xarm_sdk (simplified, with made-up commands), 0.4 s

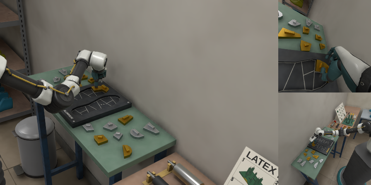R 531 -506 52, 5 -1 -100, 99 15 5, 19, tips 17 23 106, 17 71 108, 6 44 69, -10 41 61, -22 40 55. Base. Camera -869 -707 829, 87 -2 -50, 2 -100 7
arm.set_servo_cartesian([530.6, -505.9, 51.6, 177.0, 1.0, 98.5])
arm.set_gripper_position(172)
arm.move_thumb(17.0, 23.0, 106.5)
arm.move_index(17.4, 70.6, 108.0)
arm.move_middle(6.2, 44.3, 69.3)
arm.move_ring(-9.9, 40.7, 60.7)
arm.move_little(-21.8, 40.0, 55.4)
base.move(0.0, 0.0, 0.0)

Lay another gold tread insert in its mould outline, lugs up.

arm.set_servo_cartesian([547.3, -456.3, 55.3, 176.7, 10.8, 79.9])
arm.set_gripper_position(159)
arm.move_thumb(16.9, 23.3, 106.3)
arm.move_index(17.1, 70.4, 107.9)
arm.move_middle(6.2, 43.3, 74.3)
arm.move_ring(-9.9, 40.4, 63.8)
arm.move_little(-20.8, 38.6, 58.1)
base.move(-0.1, -0.1, 0.0)
